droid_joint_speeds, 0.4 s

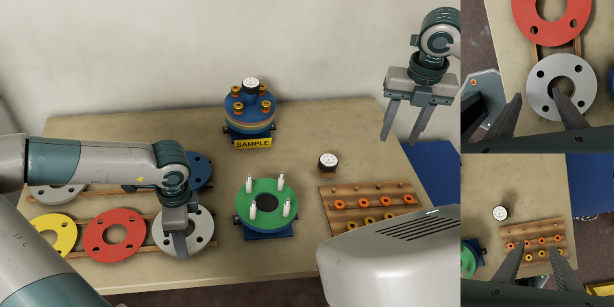R joints 118 53 -102 110 -71 95 -101, 538 -301 1062, 0 0 -100, -39 -92 0, 51. L joints 115 44 -121 131 -85 69 -13, 457 211 898, 0 0 -100, 100 -8 0, 62. Torso joints 642. Camera -33 176 1688, 68 -11 -73, -17 -99 -1

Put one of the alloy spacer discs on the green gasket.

[0.00, 0.00, 0.00, 0.00, 0.00, 0.00, 0.00, 0.61, -0.04, -0.01, -0.02, 0.00, -0.05, -0.02, 0.02, 0.52, 0.000]
